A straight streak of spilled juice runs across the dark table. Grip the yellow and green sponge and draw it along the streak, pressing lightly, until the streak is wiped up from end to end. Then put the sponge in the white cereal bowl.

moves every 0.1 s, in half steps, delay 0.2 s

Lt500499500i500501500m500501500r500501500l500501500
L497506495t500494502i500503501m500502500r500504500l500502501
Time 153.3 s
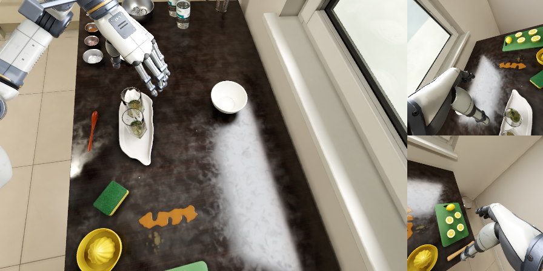C564 R456601213500600500583500444096t515488623i521606624m504606625r487607622l472604602e380584203 L469601332500600499417500555096t515512623i521394624m504394625r487393622l472396602e411600373

L494512490498500501500t500477504i500513503m500509500r500503500
L489526478495500503500t500499500i500501500m500502500
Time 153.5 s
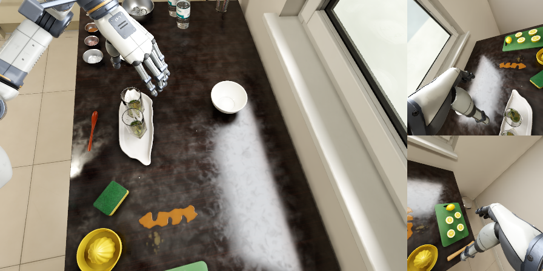C564 R456600213500600500583500444096t515488623i521606624m504606625r487607622l472604602e380584203 L469602332500600499417500555096t515511623i521395625m504394625r487394622l472397603e411600373

L483544462492498506500l500501501
L476558450490498508500t500511498i500494499
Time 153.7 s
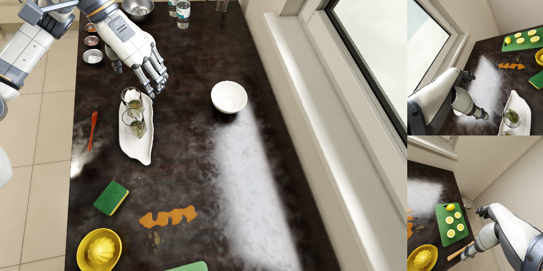C564 R456600213500600500583500444096t515488623i521606624m504606625r487607622l472604602e380584203 L468603330499600498417501555083t515499626i521403626m504399625r488396622l472397603e411602373

L470570442490498508500
L469574440487498509500
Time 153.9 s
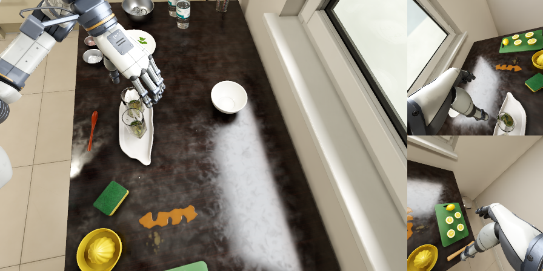C564 R456601213500600500583500444096t515488623i521606624m504606625r487607622l472604602e380584203 L466609325497600495416500554094t515507624i521398625m504397625r488396622l472398603e411605374

L471576438487498511500
L471576438487498509500
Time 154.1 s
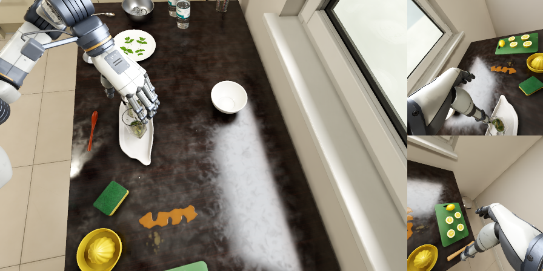C564 R456600213500600500583500444096t515488623i521606624m504606625r487607622l472604602e380584203 L462617319494599491416500554096t515509624i521397625m504397625r488396622l472398604e406605376

L470574442488498507500
L468576442485498508500
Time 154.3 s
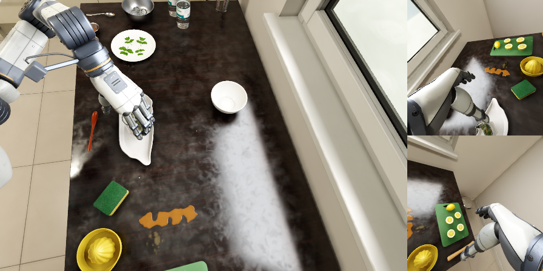C564 R456601213500600500583500444096t515488623i521606624m504606625r487607622l472604602e380584203 L459625311491599486415500553096t515509624i521397625m504397625r488396622l472398604e403605377

L472576443485498508500
L472576443488498507500
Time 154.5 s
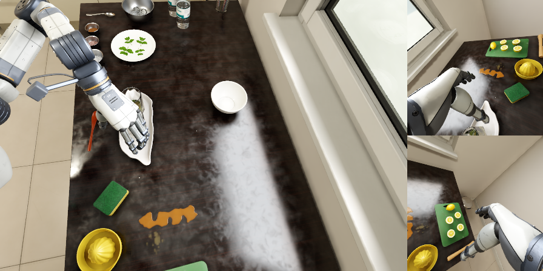C564 R456600213500600500583500444096t515488623i521606624m504606625r487607622l472604602e380584203 L456633305488598481415500553096t515509624i521397625m504397625r488396622l472398604e401605378

L474576443488498507500
L473578445488498507500
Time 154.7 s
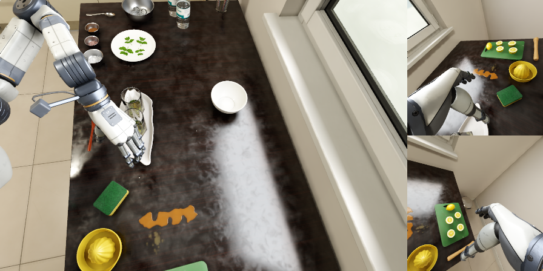C564 R456600213500600500583500444096t515488623i521606624m504606625r487607622l472604602e380584203 L453642298485596476415500552096t515509624i521397625m504397625r488396622l472398604e400605378

L475582448488498505500
L478580453490498506500
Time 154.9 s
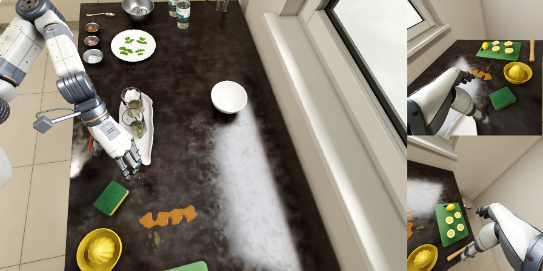C564 R456600213500600500583500444096t515488623i521606624m504606625r487607622l472604602e380584203 L450650292483594472414500551096t515509624i521397625m504397625r488396622l472398604e402604377

L483570464493498504500
L488556476495500503500
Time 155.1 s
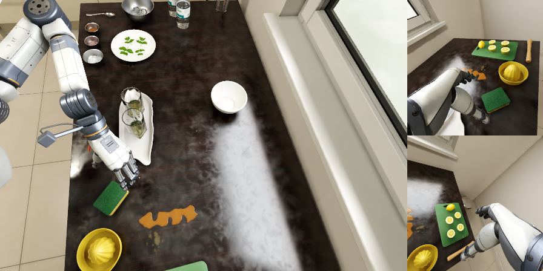C564 R456600213500600500583500444096t515488623i521606624m504606625r487607622l472604602e380584203 L447660286481593468414500551096t515509624i521397625m504397625r488396622l472398604e406605376

L494536490
L501518498
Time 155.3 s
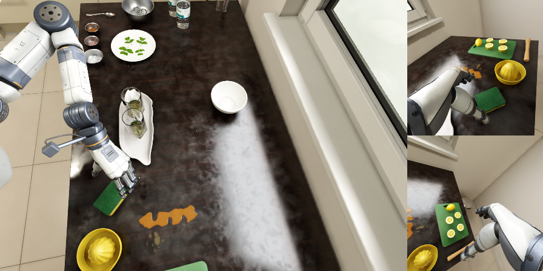C564 R456601213500600500583500444096t515488623i521606624m504606625r487607622l472604602e380584203 L445667282479592466414500551096t515509624i521397625m504397625r488396622l472398604e411607374

L502510501
hold
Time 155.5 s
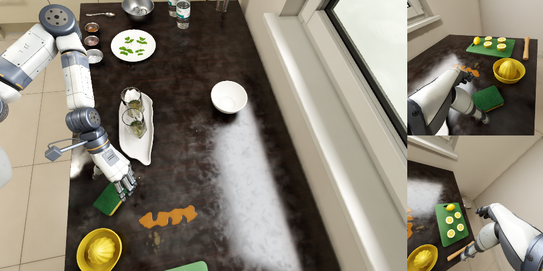C564 R456600213500600500583500444096t515488623i521606624m504606625r487607622l472604602e380584203 L445670281479591465414500551096t515509624i521397625m504397625r488396622l472398604e413609374

hold
L500500500
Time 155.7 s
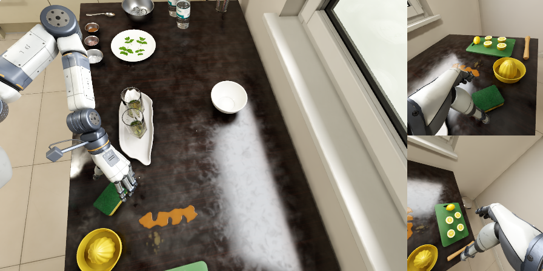C564 R456600213500600500583500444096t515488623i521606624m504606625r487607622l472604602e380584203 L445671281479591465414500551096t515509624i521397625m504397625r488396622l472398604e414609373

hold
Lt500494500i500506500m500505500r500505500l500504502
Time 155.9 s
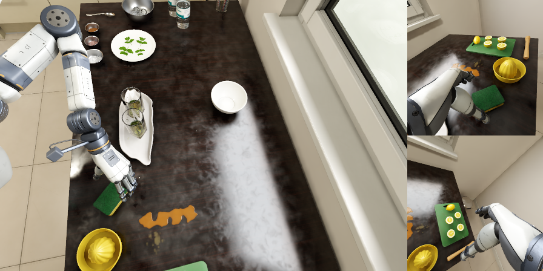C564 R456601213500600500583500444096t515488623i521606624m504606625r487607622l472604602e380584203 L445671281479591465414500551096t515509624i521397625m504397625r488396622l472398604e414609373

L497506495
L493516488t500495500i500505500m500505500r500505500
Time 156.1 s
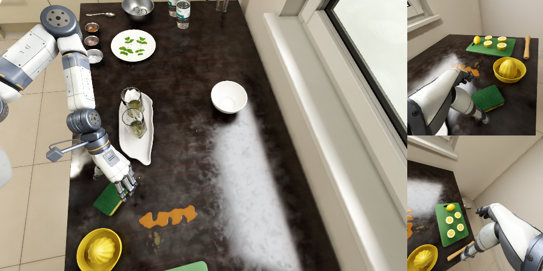C564 R456601213500600500583500444096t515488623i521606624m504606625r487607622l472604602e380584203 L445671281479592465414500551096t515509624i521397625m504397625r488397622l472398604e414609373

L487532478t500495501i500502500r500503500l500502501
L485542473t500484501i500508501m500505500
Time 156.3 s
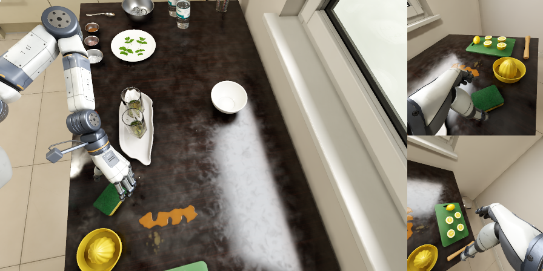C564 R456600213500600500583500444096t515488623i521606624m504606625r487607622l472604602e380584203 L445672281479592465414500551086t515504624i521403625m504401625r488401622l472402606e414610373

L488546476t499500500i500501500m500502500
L490544483t500505499i500498500
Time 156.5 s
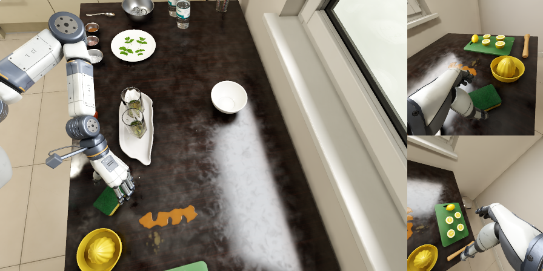C564 R456600213500600500583500444096t515488623i521606624m504606625r487607622l472604602e380584203 L443676278479592465414500551082t515501625i521404625m504403625r488403622l472403606e417612372

L494534490498500499500t500508499m500499500
L497524495
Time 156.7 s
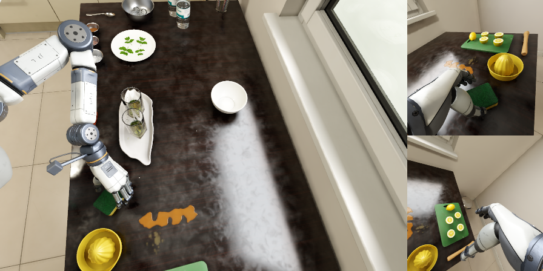C564 R456601213500600500583500444096t515488623i521606624m504606625r487607622l472604602e380584203 L442682275479592466414500551076t515497625i521407626m504405625r488403622l472403606e421615369

hold
L500502500
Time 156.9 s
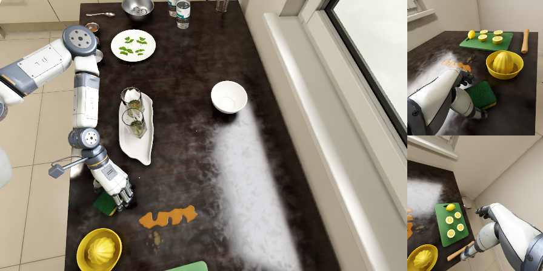C564 R456600213500600500583500444096t515488623i521606624m504606625r487607622l472604602e380584203 L441685275479591465414500551082t515502624i521404626m504405625r488403622l472403606e423618368

hold
hold
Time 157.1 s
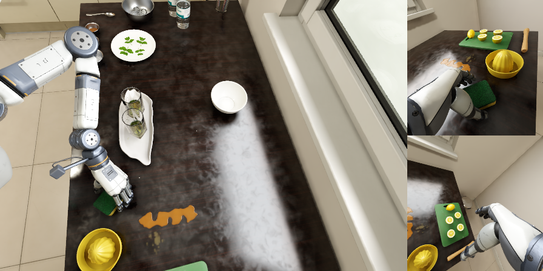C564 R456600213500600500583500444096t515488623i521606624m504606625r487607622l472604602e380584203 L441686274479591465414500551083t515502624i521404626m504404625r488403622l472403606e423618368

Lt500493500i500506500m500507500r500507500l501505502
Lt500488500i500511500m500512500r500512500l501510503
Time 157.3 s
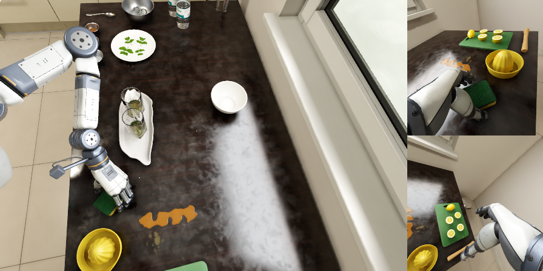C564 R456600213500600500583500444096t515488623i521606624m504606625r487607622l472604602e380584203 L441686274479591465414500551083t515502624i521404626m504404625r488403622l472403606e423618368

Lt500488500i500510500m500512500r500512500l500510502
Lt500489500i500510500m500512500r500512500l500513501
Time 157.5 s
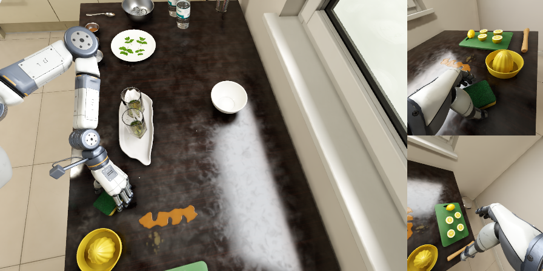C564 R456601213500600500583500444096t515488623i521606624m504606625r487607622l472604602e380584203 L441686274479591465414500551075t515498624i521408626m504408625r488407622l472406608e423618368

Lt500491500i500511500m500505500r500505500l500505500
Lt500497500i500504500m500505500r500505500l500505500
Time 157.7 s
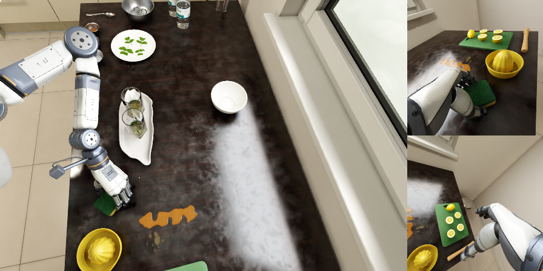C564 R456601213500600500583500444096t515488623i521606624m504606625r487607622l472604602e380584203 L441686274479591465414500551060t515491624i521415626m504416625r488415622l473414609e423618368

Lt500497500i500505500m500505500r500505500
Lt500496500
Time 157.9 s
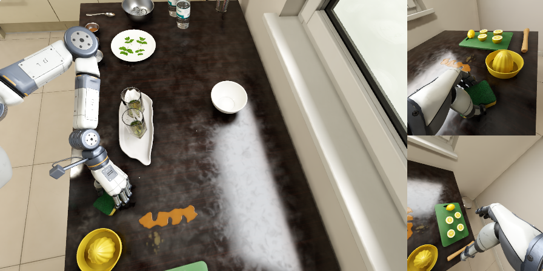C564 R456601213500600500583500444096t515488623i521606624m504606625r487607622l472604602e380584203 L441686274479591465414500551053t515488625i521420626m504420625r488419622l473419609e423618368

hold
hold
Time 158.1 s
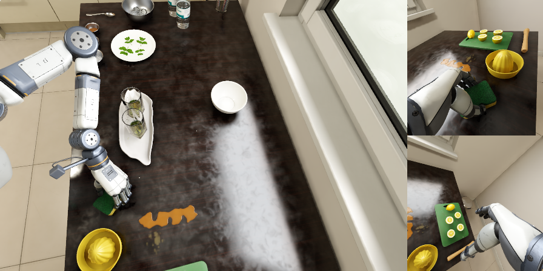C564 R456601213500600500583500444096t515488623i521606624m504606625r487607622l472604602e380584203 L441686274479591465414500551052t516489625i521421626m504422626r488421622l472421609e423618368

Lt499495500
hold
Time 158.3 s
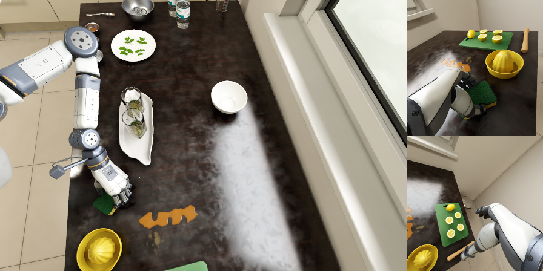C564 R456601213500600500583500444096t515488623i521606624m504606625r487607622l472604602e380584203 L441686274479591465414500551051t516488625i521422626m504423626r488422622l472421609e423618368

hold
Lt500498499i500503499r500505500l500504500
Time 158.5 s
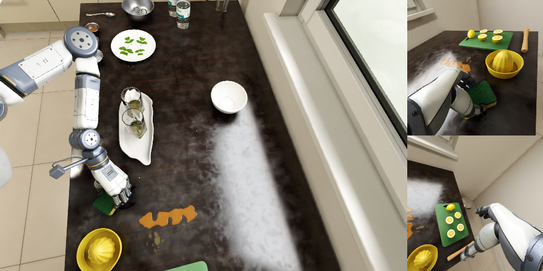C564 R456601213500600500583500444096t515488623i521606624m504606625r487607622l472604602e380584203 L441686274479591465414500551050t515488625i521422626m504423626r488423622l472421609e423618368

Lt500491499i500506499m500503499r500507500l500506500
Lt500484498i500509499m500505499
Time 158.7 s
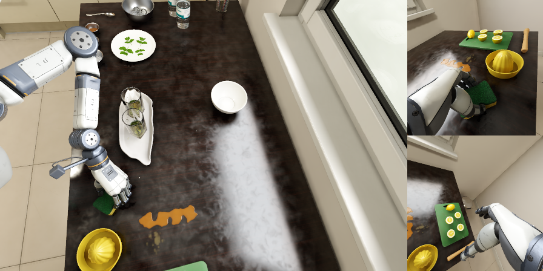C564 R456601213500600500583500444096t515488623i521606624m504606625r487607622l472604602e380584203 L441686274479591465414500551050t515488625i521423626m504423626r488423622l472422609e423618368

L500498500500498500500t501480497i500510498m500505498l500503500
L508492500500494500500t500482497i500510498m500506499r500505499l500503500
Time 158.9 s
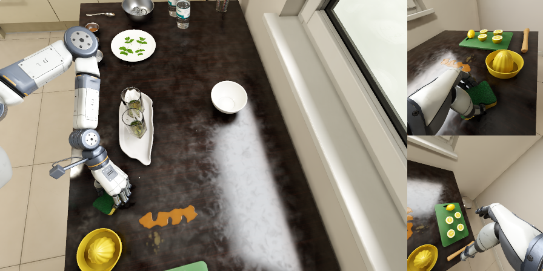C564 R456601213500600500583500444096t515488623i521606624m504606625r487607622l472604602e380584203 L441686274479591465414500551047t516486624i521425625m504424625r487426622l472426609e423618368

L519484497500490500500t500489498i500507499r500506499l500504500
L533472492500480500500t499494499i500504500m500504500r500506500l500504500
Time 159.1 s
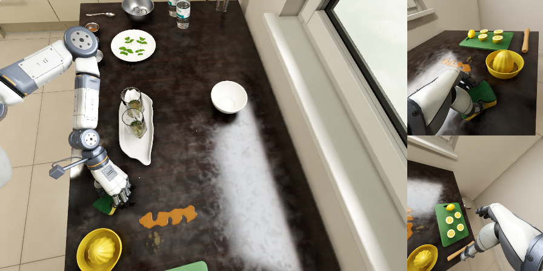C564 R456601213500600500583500444096t515488623i521606624m504606625r487607622l472604602e380584203 L441685275480591465413500550036t517479624i521429625m504426624r487427622l472427609e423618368

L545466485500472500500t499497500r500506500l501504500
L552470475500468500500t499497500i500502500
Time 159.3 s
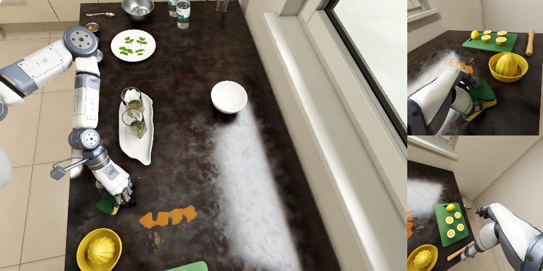C564 R456601213500600500583500444096t515488623i521606624m504606625r487607622l472604602e380584203 L444683274482591464411500546033t517478624i521431625m504428625r487430622l472430609e423618368

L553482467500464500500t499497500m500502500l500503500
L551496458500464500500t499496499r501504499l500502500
